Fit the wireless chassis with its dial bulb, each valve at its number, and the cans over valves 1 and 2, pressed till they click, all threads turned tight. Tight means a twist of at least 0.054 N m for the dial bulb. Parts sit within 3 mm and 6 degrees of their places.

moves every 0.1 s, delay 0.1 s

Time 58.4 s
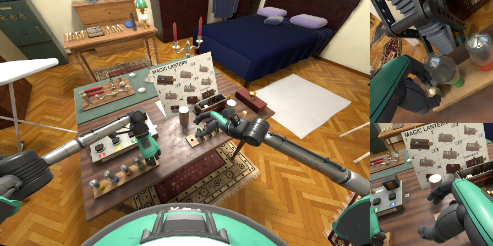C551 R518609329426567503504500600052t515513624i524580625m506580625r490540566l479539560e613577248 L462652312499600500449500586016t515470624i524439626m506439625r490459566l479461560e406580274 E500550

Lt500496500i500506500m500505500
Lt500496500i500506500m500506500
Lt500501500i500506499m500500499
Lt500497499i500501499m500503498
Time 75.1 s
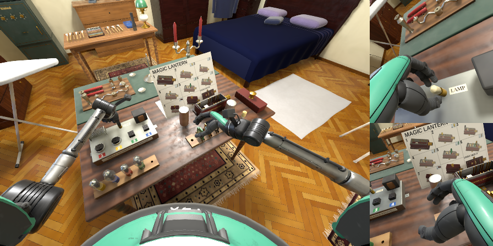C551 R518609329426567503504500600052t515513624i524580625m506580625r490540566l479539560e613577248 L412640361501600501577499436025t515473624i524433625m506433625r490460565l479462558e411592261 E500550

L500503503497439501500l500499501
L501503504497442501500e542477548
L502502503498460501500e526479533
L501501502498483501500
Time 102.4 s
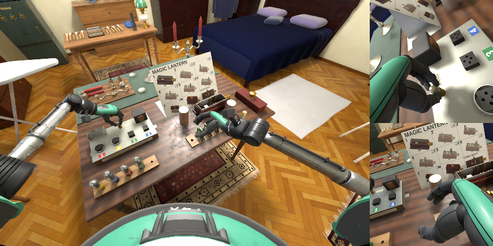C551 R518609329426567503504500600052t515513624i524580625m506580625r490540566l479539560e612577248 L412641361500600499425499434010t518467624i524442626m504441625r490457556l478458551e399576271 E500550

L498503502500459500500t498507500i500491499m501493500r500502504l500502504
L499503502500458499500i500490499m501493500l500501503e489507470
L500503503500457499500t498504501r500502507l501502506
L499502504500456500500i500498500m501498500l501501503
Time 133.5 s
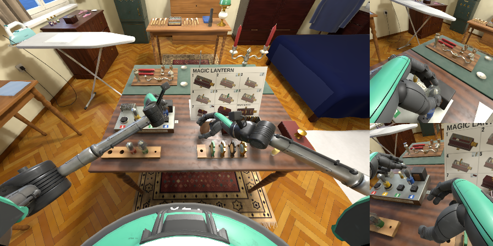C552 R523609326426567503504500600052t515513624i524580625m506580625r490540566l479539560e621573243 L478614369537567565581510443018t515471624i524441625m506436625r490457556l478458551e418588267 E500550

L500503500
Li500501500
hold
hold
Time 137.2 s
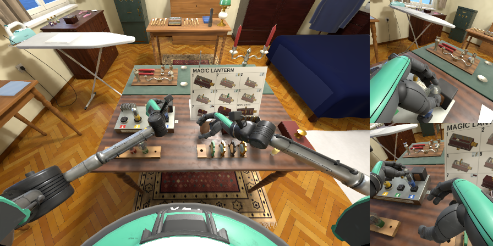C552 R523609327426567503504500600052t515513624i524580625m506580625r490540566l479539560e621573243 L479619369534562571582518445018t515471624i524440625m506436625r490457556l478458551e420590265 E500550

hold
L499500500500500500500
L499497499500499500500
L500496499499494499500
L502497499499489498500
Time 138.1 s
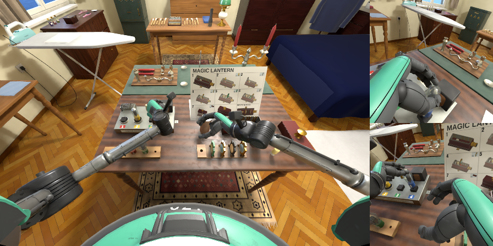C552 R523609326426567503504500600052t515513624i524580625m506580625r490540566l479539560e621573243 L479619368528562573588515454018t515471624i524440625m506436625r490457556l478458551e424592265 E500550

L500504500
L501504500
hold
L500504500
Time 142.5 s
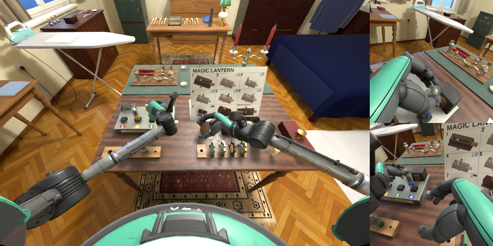C552 R523609326426567503504500600052t515513624i524580625m506580625r490540566l479539560e621573243 L478619368523561576591515461018t515471624i524440625m506436625r490457556l478458551e428593265 E500550

L498499502499519501500
L499499502499519501500
L499498502500518500500
L499499501500512500500
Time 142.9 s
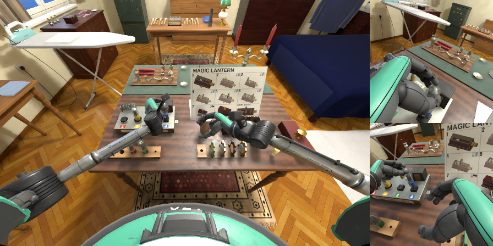C552 R523609326426567503504500600052t515513624i524580625m506580625r490540566l479539560e621573243 L479618369542562566577515438018t515471624i524440625m506436625r490457556l478458551e416588264 E500550

L500500500
L501502499
L500504499
L500504500
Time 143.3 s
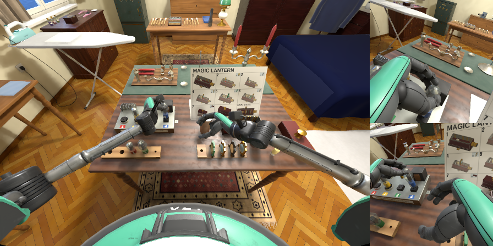C552 R523609326426567503504500600052t515513624i524580625m506580625r490540566l479539560e621573243 L479619369549562562570515430018t515471624i524440625m506436625r490457556l478458551e412586263 E500550

L500504500
hold
hold
L500500500t500488496i499504498
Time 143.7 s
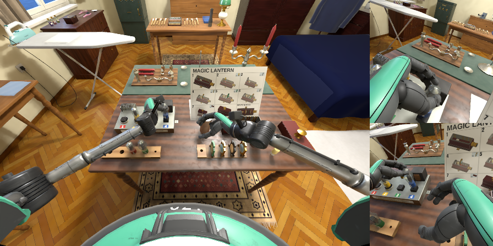C552 R523609327426567503504500600052t515513624i524580625m506580625r490540566l479539560e621573243 L479619369549562562570515430018t515471624i524440625m506436625r490457556l478458551e413587263 E500550

L500497500500499500500t501482494i498507497m500510496
L500496499500494499500m500511496e505502502
L500497498500488498500t501481494m500512496e512506503
L500499498500486499500i499507498
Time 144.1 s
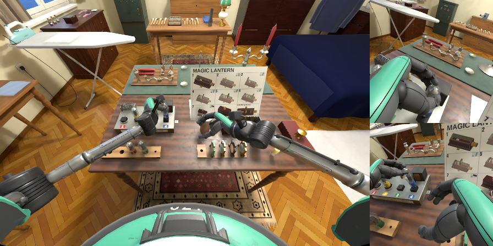C552 R523609326426567503504500600052t515513624i524580625m506580625r490540566l479539560e621573243 L479619368547561563572515432017t515471624i523440625m507436625r490457556l478458551e414587263 E500550

L501500498500486499500
L501500499500491499500
hold
hold
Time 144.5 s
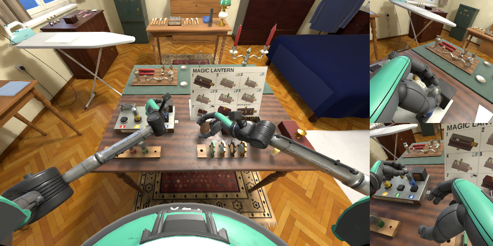C552 R523609326426567503504500600052t515513624i524580625m506580625r490540566l479539560e621573243 L478618368536561571583514447017t515471624i524441625m507436625r490457556l478458551e420590264 E500550

hold
L501500499498498502500
L503499499496496504500
L503499500497497503500
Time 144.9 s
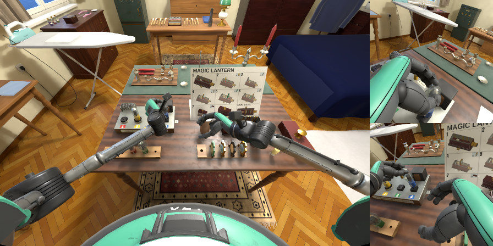C552 R523609326426567503504500600052t515513624i524580625m506580625r490540566l479539560e621573243 L478619368534562571584514448017t515471624i524441625m507436625r490457556l478458551e421591264 E500550

hold
L499500500
hold
hold
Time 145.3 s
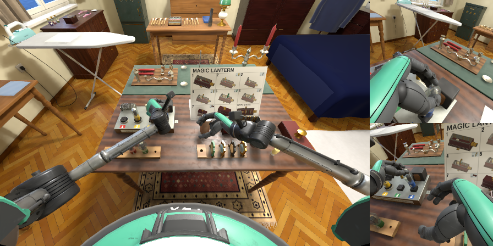C552 R523609326426567503504500600052t515513624i524580625m506580625r490540566l479539560e621573243 L479619368530564570585515449017t515471624i524441625m507436625r490457556l478458551e423591265 E500550

hold
L501501500
L500502500
L500503500
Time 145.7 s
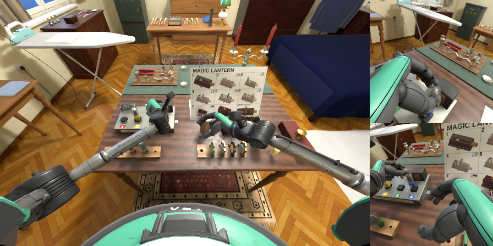C552 R523609326426567503504500600052t515513624i524580625m506580625r490540566l479539560e621573243 L479619368531564570585515449017t515471624i524441625m507436625r490457556l478458551e423591265 E500550

L500504500t502481494m499512494
L500504499
L500504499
L500505500
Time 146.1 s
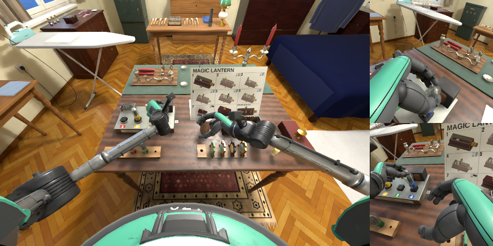C552 R523609326426567503504500600052t515513624i524580625m506580625r490540566l479539560e621573243 L479621368530564570585515450017t515471624i524441625m507436625r490457556l478458551e423591265 E500550

L500505500
hold
hold
L500502499t502477492i498508497m499514494
L500503500t504468487i497513496m499518492
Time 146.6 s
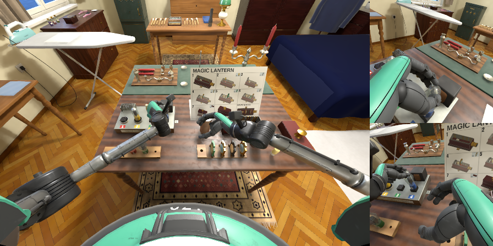C552 R523609326426567503504500600052t515513624i524580625m506580625r490540566l479539560e621573243 L479622368531564570585515449017t515471624i524441625m507436625r490457556l478458551e423592265 E500550

L500505500t504467486i497513495m499519491
L500508500i497514495
L500510499
L500512499
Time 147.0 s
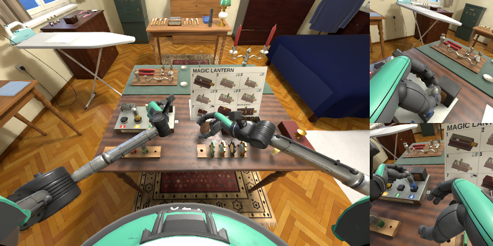C552 R523609327426567503504500600052t515513624i524580625m506580625r490540566l479539560e621573243 L479622369531564571585515450016t516470624i524440625m507436625r490457556l478458551e424592265 E500550

L500514500
L500516500i497516493m498517493
hold
L500515500
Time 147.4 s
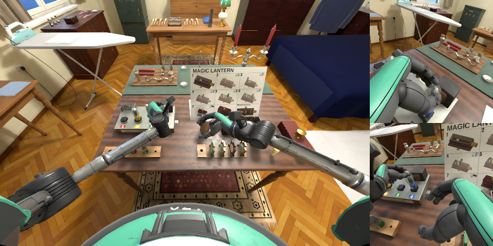C552 R523609327426567503504500600052t515513624i524580625m506580625r490540566l479539560e621573244 L479623369531563572585516450016t517469624i524440625m508436625r490457556l478458551e424592265 E500550

hold
hold
L500510500t501476490i497513495m498514494r500500499e500498502
L500505500t500482494i497509497m499511496
L500502501t500487496i498507498m499509497
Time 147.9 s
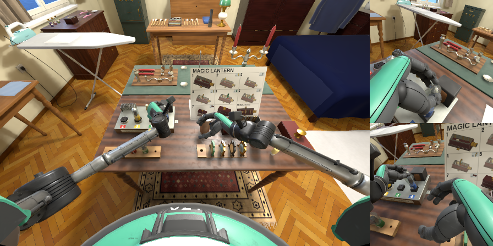C552 R523609327426567503504500600052t515513624i524580625m506580625r490540566l479539560e621573243 L479623369530563571585516450016t517469623i525440625m506435625r490457556l478458551e424592265 E500550

L500500500t500490498i498506499m500508498
L500499500t500492498i499504499m499506498
L500499500t500493498
L500497500t501494498i499503499m500505498
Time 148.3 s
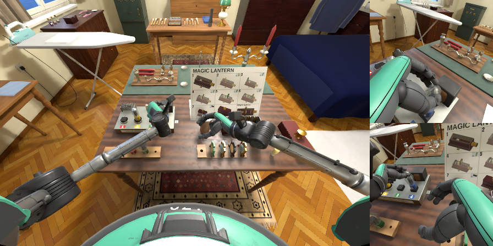C552 R523609326426567503504500600052t515513624i524580625m506580625r490540566l479539560e621573243 L479622368530564570585515449018t516470624i524440625m506435626r490457556l478458551e423591265 E500550

L500496500t501495499i499502500r500500501l500500501
Lt501495499m500504499
Lt501496499i500501499r500501502l500501502
Lr500501502l501501502
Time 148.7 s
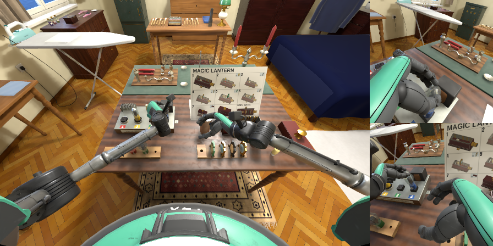C552 R523609326426567503504500600052t515513624i524580625m506580625r490540566l479539560e621573243 L479622368530565570585515449018t515471624i523440626m506435626r490457557l478458551e423591265 E500550

hold
Lt501497499m500502499
L500498500t500499500m500501500l500500499
Lt500501500i500499500m500499500r500500499
L500497500t500502500i500498500m500499500
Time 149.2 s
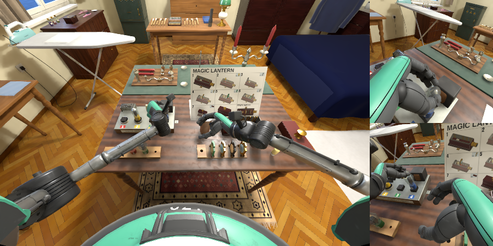C552 R523609327426567503504500600052t515513624i524580625m506580625r490540566l479539560e621573243 L479621368531564570585515449018t515471624i524441624m506435626r490458558l479459553e423591265 E500550

L500496500t500502500i500497501m500498500
L500494500t500503500i500497501m500497500
L500493500t500506500i500492500m500494499r500500501l500500501
L500490499t500511500i500486500m500490499r500502503l500501503
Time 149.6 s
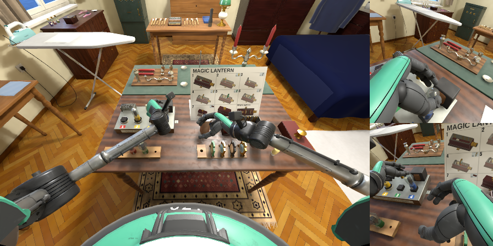C552 R523609326426567503504500600052t515513624i524580625m506580625r490540566l479539560e621573243 L479619368531564570585515449024t515474624i524438625m506432626r490458558l478460552e423591265 E500550

L498487497t500513500i500484500m500488499r500503504
L493485487499501499500t500509500i500488500r500501505l501502503
L487487475498502499500i500494500m500496500r500500504l501500505e474494487
L479495463497504498500r500499503
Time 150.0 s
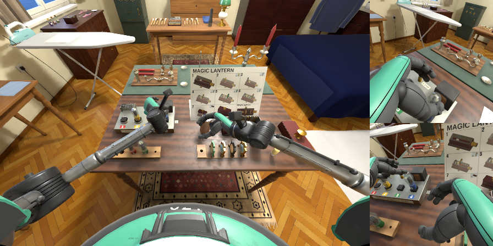C552 R523609326426567503504500600052t515513624i524580625m506580625r490540566l479539560e620573243 L477614364532565569585513449051t515486624i524421625m506420625r490460563l479461556e420590264 E500550

L475504454496505498500r500500502
L473508449495505498500r500500502l500500501e456482463
L473508449495505497500e456474464
L474508450495505497500e458467465
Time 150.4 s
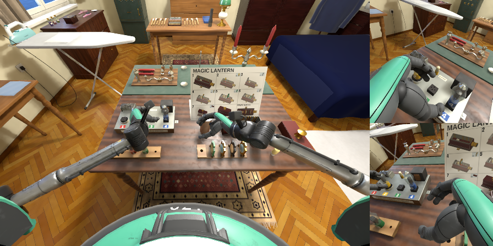C552 R523609327426567503504500600052t515513624i524580625m506580625r490540566l479539560e621573243 L467615345538568563581508442052t515487624i524420625m506420625r491460566l479461559e403585252 E500550

L475509453495505498500e462462468
L479510461496505498500e470463475
L485512470497504498500e480471483
L492515484e492487491
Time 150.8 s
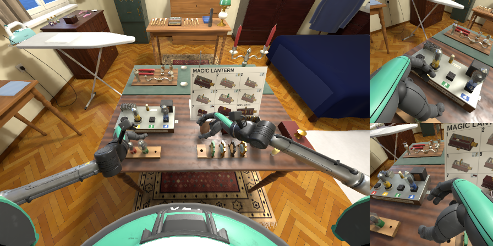C552 R523609327426567503504500600052t515513624i524580625m506580625r490540566l479539560e621573243 L457619326545570556577501437052t515487624i524420625m506420625r490460566l479461559e387570239 E500550

L497516495
L499511499
hold
hold
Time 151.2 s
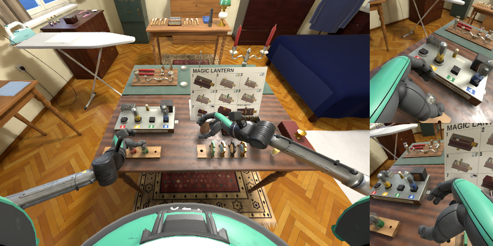C552 R523609327426567503504500600052t515513624i524580625m506580625r490540566l479539560e621573243 L455624323546570554577500436052t515487624i524420625m506420625r490460566l479461559e386568236 E500550

hold
L500513501t500499500m500501500
L500525501t500494500i500503500m500502500r500500499
L500525500t500497500i500502500r499500500
L499518499t500497500
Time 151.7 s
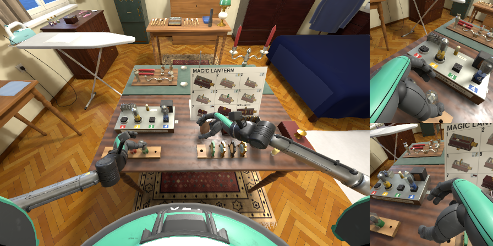C552 R523609327426567503504500600052t515513624i524580625m506580625r490540566l479539560e621573243 L455629323546570554577500436050t515486624i524420625m506421625r490460566l479461559e387570235 E500550

L500509499t501490499i500505500m500506499r500500498l500500498
Lt500499500i500501500m500501500r500500501l501500500
L500500500t500492499i500505499m500504499r500500499l500500499
Lt499504501i500499500m500499501r500500501l500500501
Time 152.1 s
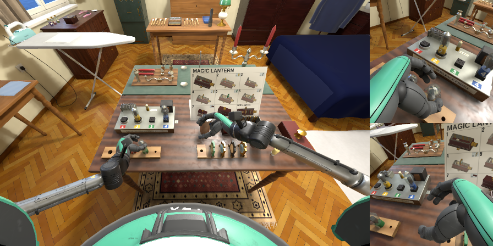C552 R523609327426567503504500600052t515513624i524580625m506580625r490540566l479539560e621573243 L455634323546570554577500436039t516478624i524425625m506425624r490460565l479461558e388573235 E500550

Lt500500501i500502501m500502501
Lt500498501i500503501m500503501
Li500505500m500505500
Lt500495500i500506500m500505500
Lt500495500i500506500m500505500
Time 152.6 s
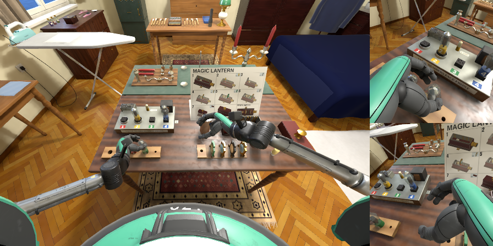C552 R523609327426567503504500600052t515513624i524580625m506580625r490540566l479539560e621573243 L455634323546570554577500436034t515477625i524428626m506428625r490460566l479461559e388573235 E500550

Lt500495500i500505500m500505500
Lt500495500i500506500m500505500
Lt499500500i500506500m501500500
Li500506500
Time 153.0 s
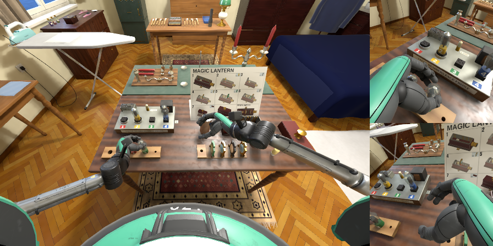C552 R523609327426567503504500600052t515513624i524580625m506580625r490540566l479539560e621573243 L455634323546570554577500436024t515473625i524435626m506432626r490460566l479461559e388573235 E500550

Lt500494498i500502499m500503499
Lt501485496i499504498m499507498r500499498l500500498
Lt502478494i498508497m499510497r500500497l501500497
L500499500t502478493i498510497m500510496
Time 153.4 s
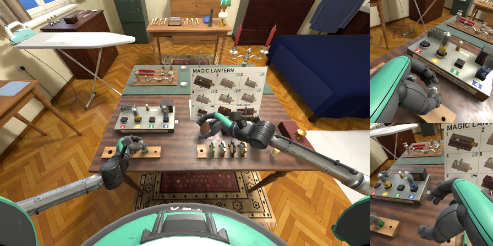C552 R523609327426567503504500600052t515513624i524580625m506580625r490540566l479539560e621573243 L455634323546570554577500436022t515472624i524437626m506433625r490460565l478461559e388573235 E500550

L500495500m500511496r500500497l501499497
L500490500t502480494r500500497
L500485501t502481494l500500498
L500481503r500500497l500500498
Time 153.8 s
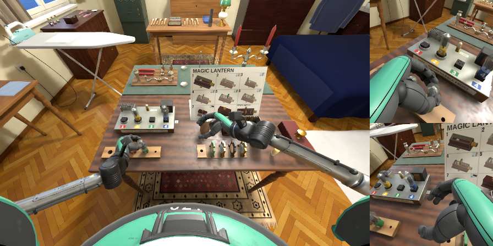C552 R523609327426567503504500600052t515513624i524580625m506580625r490540566l479539560e621573243 L455632323545571554577500436020t515470624i524437626m507433625r490460561l479460555e388572235 E500550

L501476512500502500500
L502472524500504500500r500499497l500499498
L503475539499507500500e500496520
L503480550499509500500e505501526
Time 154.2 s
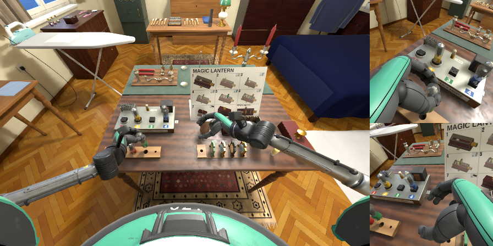C552 R523609327426567503504500600052t515513624i524580625m506580625r490540566l479539560e621573243 L456622328547570553575500434020t515470624i523437626m507434625r490460558l479460553e386569238 E500550

L503482555500509500500r500499499l500499499e509504528
L503482555500509500500e511504529
L504483554500509500500e513503531
L504486551500509500500r499499499l500500499e514502531
